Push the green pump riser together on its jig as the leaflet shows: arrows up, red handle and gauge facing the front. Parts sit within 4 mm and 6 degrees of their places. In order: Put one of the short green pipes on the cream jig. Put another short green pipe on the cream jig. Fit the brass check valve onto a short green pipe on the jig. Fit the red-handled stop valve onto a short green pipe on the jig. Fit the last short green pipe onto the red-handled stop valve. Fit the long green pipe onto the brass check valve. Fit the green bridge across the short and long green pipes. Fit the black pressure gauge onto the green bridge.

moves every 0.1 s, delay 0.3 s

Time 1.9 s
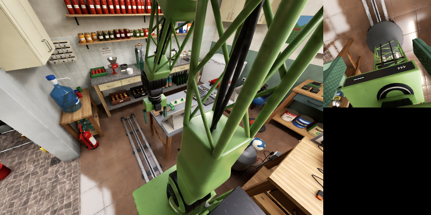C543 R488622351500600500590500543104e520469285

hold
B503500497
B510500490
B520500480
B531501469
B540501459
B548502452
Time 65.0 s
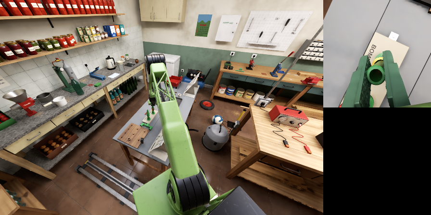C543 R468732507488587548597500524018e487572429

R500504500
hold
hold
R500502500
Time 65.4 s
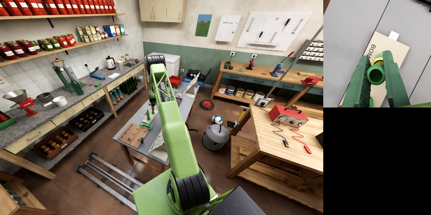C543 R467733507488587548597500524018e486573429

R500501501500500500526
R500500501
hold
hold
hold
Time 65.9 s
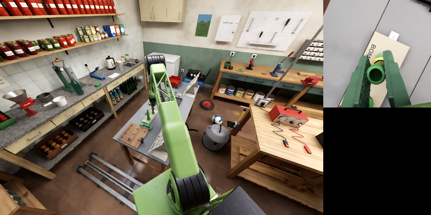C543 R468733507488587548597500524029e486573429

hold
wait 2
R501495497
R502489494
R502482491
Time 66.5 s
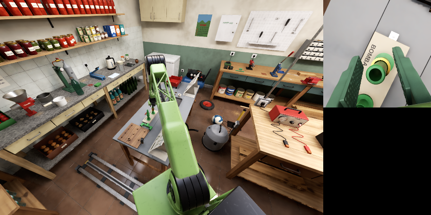C543 R468733507488587548597500524044e486573429

R502478488500499500500
R502470484501496499500
R502466478501492498519
R500471468500488498500
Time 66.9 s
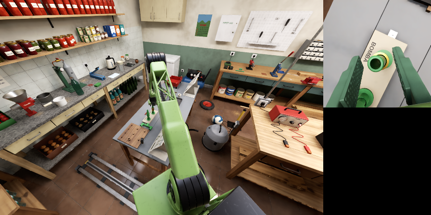C543 R468726503488587548597500524044e487566426

R497481460499486497500
R495495456497485497500
R494507455496484498500
R494518458495483498500
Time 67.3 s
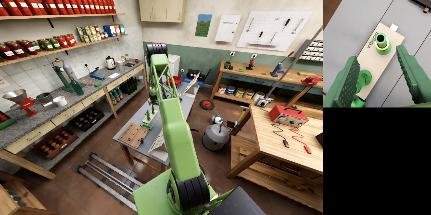C543 R468714490483587547592496539063e489551418

R493522462494483499500
R492526464494483500500
R493530466494484500500
R493533467494484500500
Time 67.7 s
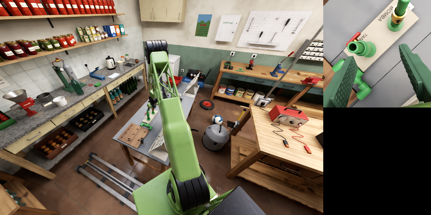C543 R466719472476590536579497561063e489551418

R493534469494484501500
R493538470494484502500
R493541472494485502500
R494540477494488502500
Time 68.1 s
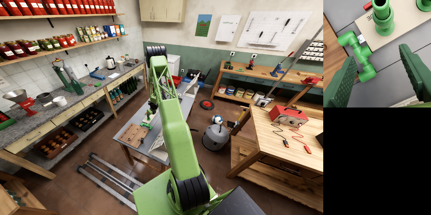C543 R462733457468592521562503578063e488561423

R495535484495491501500
R497526491497494501500
R498517496498496501500
R500509499
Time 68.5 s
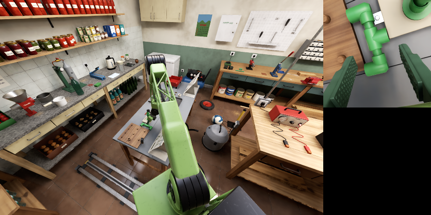C543 R460750447463593507546511588063e486576430

R500503500
hold
hold
R498511500501500499475
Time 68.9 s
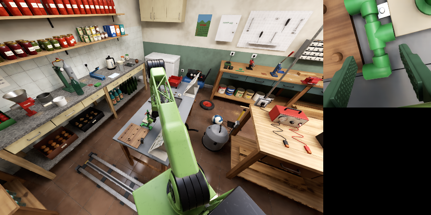C543 R459755446462592504543513589063e486581432

R495521499
R495524499
R497518500
R498512500
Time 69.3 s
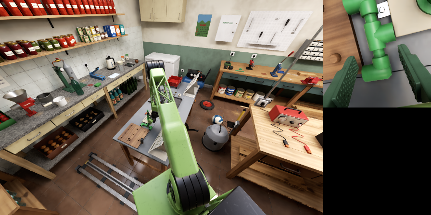C543 R458759446463593505543512589049e484585433

R498508501501500500500
R500504500
hold
R500500500
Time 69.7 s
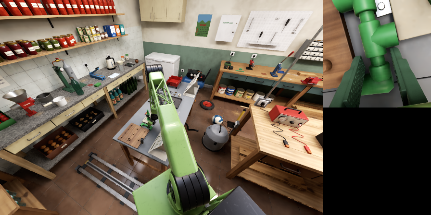C543 R457765446463593506543512590038e483591435

R499500500500500500462
hold
R500500500
hold
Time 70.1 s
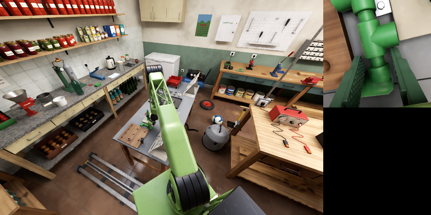C543 R457765446463593506543511590036e483591435

hold
hold
hold
hold
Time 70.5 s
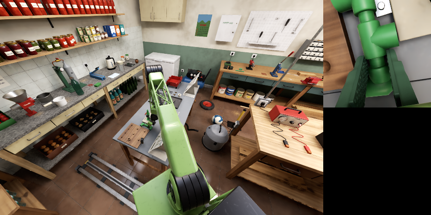C543 R457765446463593506543511590028e482591435

R500494500
R500486500
R501477500500501499500
R501470501500501497500
R502461502501502492500
R503454504502503487500
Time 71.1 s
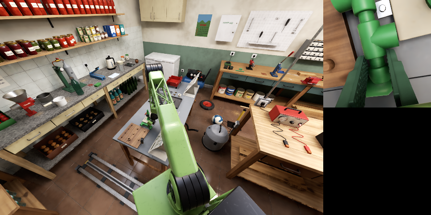C543 R457760446464593506544511589028e483586433

R504451506502504483500
R505452508503506481500
R506451510504508479500
R506447513506510476500
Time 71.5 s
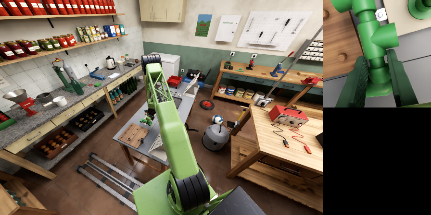C543 R459741448480598509548501588028e477566423

R506444517508512473500
R505445519510514473500
R505448519511515474500
R505450520512516476500
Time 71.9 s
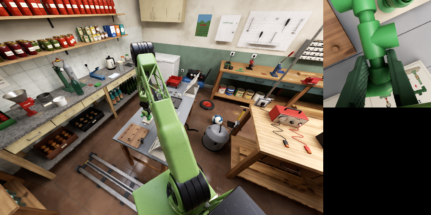C543 R461719454515597518557476579028e466548408

R504452521513517477500
R503454522514517478500
R501458525514518479500
R500462529515519480500
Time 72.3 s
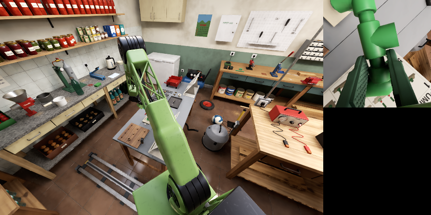C543 R463697462552582525559444558028e456543399

R499476531515519481500
R499498528513518481500
R499516525511516482500
R499528517508515482500
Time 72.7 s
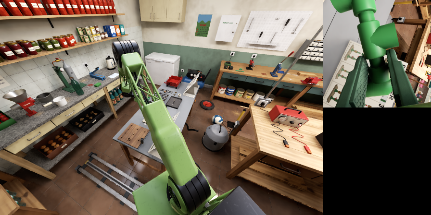C543 R463681474579558521552419528028e449551402

R500533508507514483500
R501537504506513483500
R501540502505512484500
R501541500505510485500
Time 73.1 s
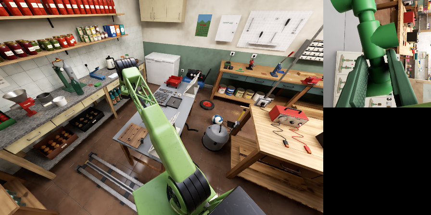C543 R463691481594534507533406506028e441580413

R501534499503507489500
R501523499502504493500
R501511499501502497500
hold
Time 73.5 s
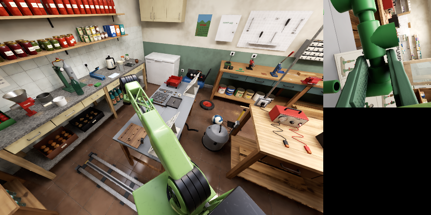C543 R463707481599514494513401496028e439609421

hold
hold
R500501500
R500503500500500499500
R500505500
